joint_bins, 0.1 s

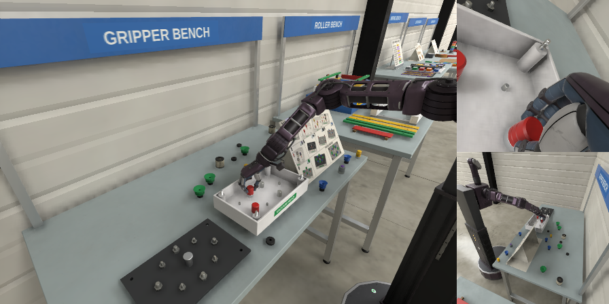R joints 74 78 -109 81 -125 27 -124, 466 -506 78, 0 0 -100, 91 -41 0, 18, tips 11 22 104, 19 53 105, 3 52 105, -9 36 47, -19 35 42. Torso joints 745. Base. Camera 899 96 635, -44 -77 -47, -86 51 -3

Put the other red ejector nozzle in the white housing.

128 129 128 129 127 129 129 9 128 128 128 128 128 128 128 128 128 128 128 128 128 128 128 128 128 128 128
